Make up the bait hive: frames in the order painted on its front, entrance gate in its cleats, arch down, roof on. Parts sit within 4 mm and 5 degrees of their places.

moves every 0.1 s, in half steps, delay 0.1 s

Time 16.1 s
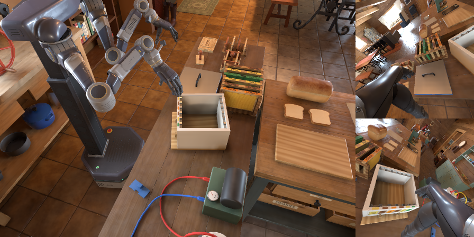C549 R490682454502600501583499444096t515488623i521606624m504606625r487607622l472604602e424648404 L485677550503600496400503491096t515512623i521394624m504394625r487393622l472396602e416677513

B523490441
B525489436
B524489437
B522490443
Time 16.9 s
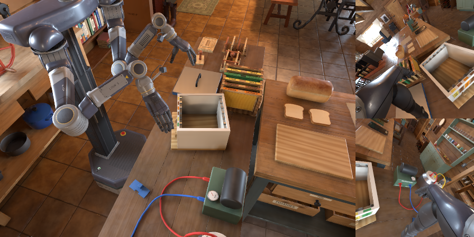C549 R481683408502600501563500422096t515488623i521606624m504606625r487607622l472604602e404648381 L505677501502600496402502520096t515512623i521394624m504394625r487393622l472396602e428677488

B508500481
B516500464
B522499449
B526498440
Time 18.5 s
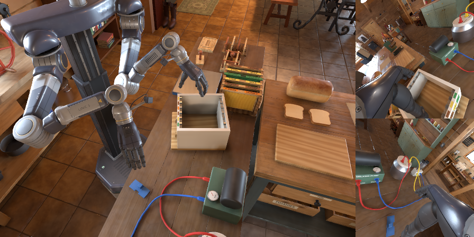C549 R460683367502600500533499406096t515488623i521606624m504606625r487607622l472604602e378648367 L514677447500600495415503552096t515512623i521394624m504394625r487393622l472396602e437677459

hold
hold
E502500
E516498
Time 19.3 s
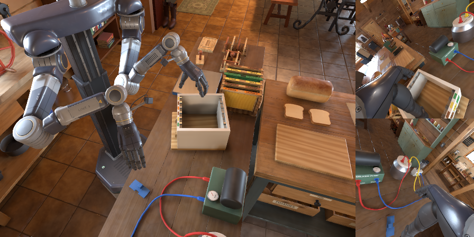C549 R461683367502600500533499406096t515488623i521606624m504606625r487607622l472604602e378648367 L515677447500600495415503552096t515512623i521394624m504394625r487393622l472396602e437677459

E641485
E639485
E624486
E597489
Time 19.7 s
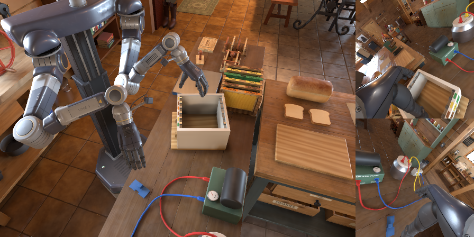C549 R461683367502600500533499406096t515488623i521606624m504606625r487607622l472604602e378648367 L515677447500600495415503552096t515512623i521394624m504394625r487393622l472396602e437677459

E562493
hold
hold
hold
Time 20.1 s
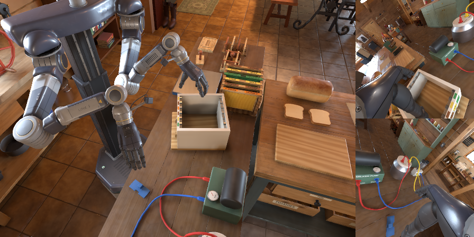C549 R461683367502600500533499406096t515488623i521606624m504606625r487607622l472604602e378648367 L515677447500600495415503552096t515512623i521394624m504394625r487393622l472396602e437677459

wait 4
Lm500503500
Li498500500m500520498r500513502l500503502
Li496500500m500547483r500546492l502524507
Li495500500m502556459r502561468l506556494
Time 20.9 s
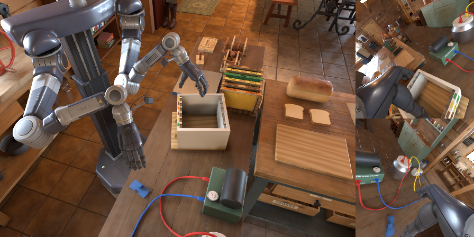C549 R461683367502600500533499406096t515488623i521606624m504606625r487607622l472604602e378648367 L515677447500600495415503552096t515512623i521394624m504400625r488396622l472396603e437677459

Lm502540454r503550450l507561465
Li498500500m502516467r502522454l505538452
Lr501504475
Lm500500496r500500491l500499486
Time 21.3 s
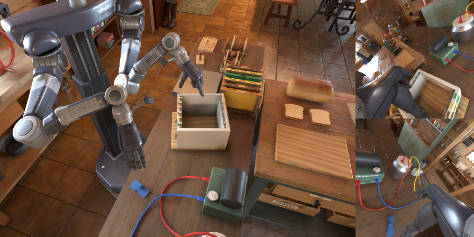C549 R461683367502600500533499406096t515488623i521606624m504606625r487607622l472604602e378648367 L515677447500600495415503552071t515512623i516396624m506456579r490460576l479462575e437677459

Lt500499500i500502500r500500497l500499496
R482500498494502497500 L515500509498492502500t500490501i500510501m500500499
R459500492484506497500 L535500517496482502500t500487501i500512501
R431504486474510494500 L556500527492472501500t500485501i500515501
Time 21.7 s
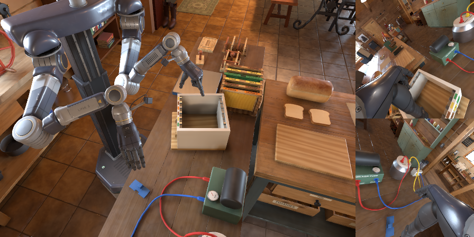C549 R459683366503600498532497405096t515488623i521606624m504606625r487607622l472604602e376649367 L516677447500600495413502550067t515509624i516399625m506456575r490460566l478461560e438676459

R407510484469512491500e411510510 L573502539490462503500t500487500i500514500
R391518486463512491500e398508519 L584506550488454503500t500487500i500513500
R384524490459514492500e397508527 L591508556488450501500t500487500i500512500
R388526494460514494500e407500530 L595510565486448501500t500488500i500512500
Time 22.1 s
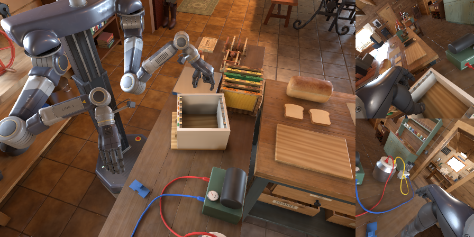C549 R440685362508596475524473407096t515488623i521606624m504606625r487607622l472604602e358651369 L531678455500599487403503524040t515492624i516417625m506456574r490460566l478461560e447673456

R398526499462514495500e423494529 L594514569486448499500t500490500i500505500
R417522503470512497500 L592518575488448497500t500493500i500504500
R439518507478508498500 L587518578486448495500t500498500i500503500
R465510505486504501500 L583520580487450493500t500501500i500501500e551490509
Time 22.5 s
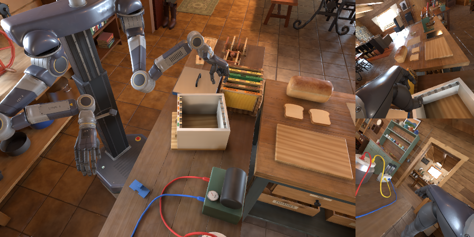C549 R418690360508585449513448416096t515488623i521606624m504606625r487607622l472604602e340650376 L552681469506597479401503485022t515479624i516426625m506457574r490460566l478461560e460670456

R488504503 L581524584489450493500t501490498i501512498m500500499r500499498l501500498e551490511
L577526585491452493500t500498500i500502500m500500501r500499500l501500499e551494517
L572528587491452491500t501488498i501511498m500500498r500500499l500500498e550496523
L568530590491452491500t499504501i498495501m500500501r500500501l500500501e548498524
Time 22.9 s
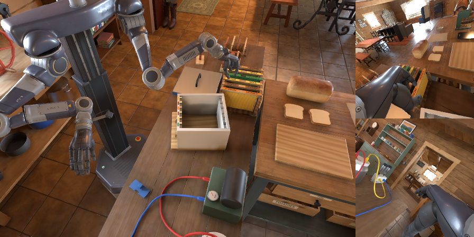C549 R413692360507582443511443419096t515488623i521606624m504606625r487607622l472604602e337650377 L573686489521594474416504445013t516474624i516434625m506457574r490460565l479461559e475667460

L564534592491454489500i499496501e550500529
L560538592493456489500m500500501
L556542593495456490500
L550548593495458490500
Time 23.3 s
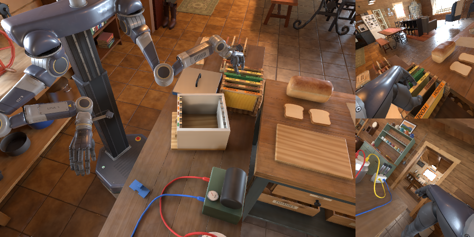C549 R413692360507582443511443419096t515488623i521606624m504606625r487607622l472604602e337650377 L588694509536591478440504420018t515477624i515430626m506457574r490460566l479461560e486667467

L546556589495460490500
L539562578497464490500
L530568565499472492500
L518564544501482494500e517514538
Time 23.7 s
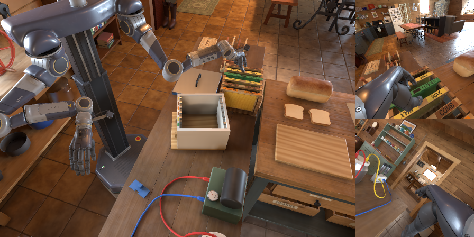C549 R413692360507582443511443419096t515488623i521606624m504606625r487607622l472604602e337650377 L598705526546588486463504407019t515477625i515430626m506457574r490460566l479461560e493669475

L508552523500490496500
L499532510
L498512504500498500500
L498500500
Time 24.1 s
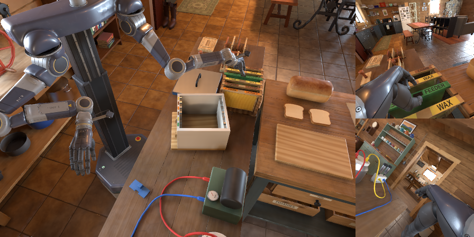C549 R413692360507582443511443419096t515488623i521606624m504606625r487607622l472604602e337650377 L601717532549586490472505404019t515477625i515430626m506457574r490460566l479461560e495672481

hold
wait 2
R498498502 L498498502
R496498504 L496496504
hold
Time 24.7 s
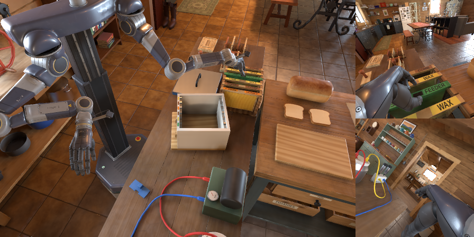C549 R413692360507582443511443419096t515488623i521606624m504606625r487607622l472604602e337650377 L600717532549587490472505404019t515477625i515430626m506457574r490460566l479461560e495672482

R498498502
hold
hold
L498516500
L496534500
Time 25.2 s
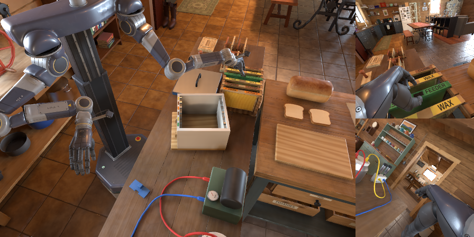C549 R413692360507582443511443419096t515488623i521606624m504606625r487607622l472604602e337650377 L600717532549586490472505404019t515477625i515430626m506457574r490460566l479461560e495672481

L496536500
L498526502
L498514502
L498504502
